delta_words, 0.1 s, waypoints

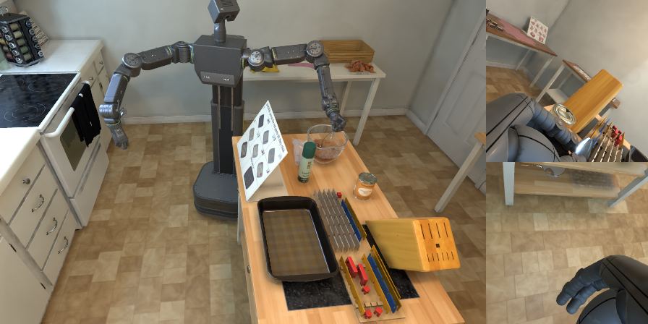R -599 944 1255, -38 85 36, 64 52 -57, 30, tips 13 18 105, 20 60 105, 5 61 105, -8 34 55, -18 33 50. L 458 795 1204, -53 20 -82, -85 -5 53, 0, tips 16 -33 103, 20 -43 105, 5 -39 103, -9 -36 47, -18 -36 43. Base. Camera 1894, 2 64 77, 100 -3 0

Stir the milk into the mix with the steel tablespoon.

R left 1 tipaway 0 open 1t500500500m500499501r500500500l500500500 L left 14 away 59 tipaway 0t500465477i494523487m498509494r500500500l500500500 B500500500
